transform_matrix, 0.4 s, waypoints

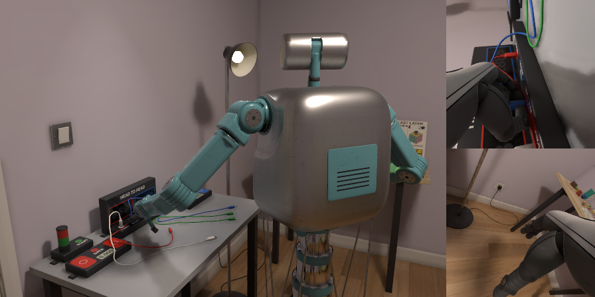R 366 -360 -12, 0 0 -100, 100 0 0, 96, tips 15 -12 123, 21 106 124, 4 106 125. L 485 554 35, 52 57 -63, -81 56 -16, 1, tips 13 -35 106, 19 -57 109, 6 -45 62. Base. Camera -921 712 657, 90 -37 -23, -38 -92 -1
right matrix: -0.001 1.000 0.001 0.366 1.000 0.001 0.000 -0.360 0.000 0.001 -1.000 -0.012; gripper: 0.096; thumb: 0.015 -0.012 0.123; index: 0.021 0.106 0.124; middle: 0.004 0.106 0.125
left matrix: -0.261 -0.810 0.525 0.485 -0.598 0.563 0.571 0.554 -0.758 -0.165 -0.632 0.035; gripper: 0.001; thumb: 0.013 -0.035 0.106; index: 0.019 -0.057 0.109; middle: 0.006 -0.045 0.062
base: 0.000 0.000 0.000

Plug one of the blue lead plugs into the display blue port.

right matrix: -0.001 1.000 -0.001 0.367 1.000 0.001 -0.001 -0.360 -0.001 -0.001 -1.000 -0.012
left matrix: -0.394 -0.821 0.413 0.485 -0.509 0.570 0.645 0.553 -0.765 0.044 -0.643 0.034; gripper: 0.019; thumb: 0.017 -0.022 0.106; index: 0.016 -0.073 0.107; middle: 0.006 -0.045 0.073
